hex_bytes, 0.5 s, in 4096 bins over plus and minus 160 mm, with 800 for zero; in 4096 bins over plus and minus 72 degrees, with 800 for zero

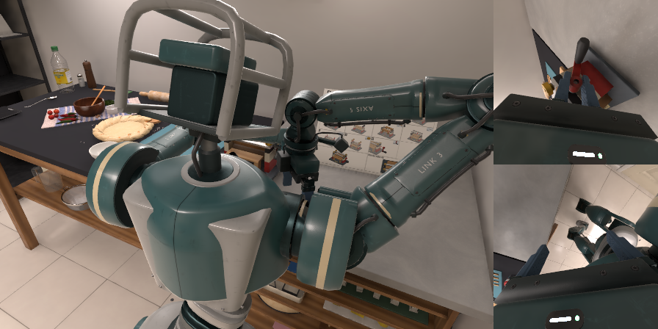R 111 440 579, 0 100 0, 20 0 -98, 110. L 128 578 1039, -9 63 77, -33 71 -62, 21. Base. Camera 1573, 0 52 85, 100 0 0

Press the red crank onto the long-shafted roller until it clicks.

80080080080080080000078880A877800800800FFF7FF7FD7FE
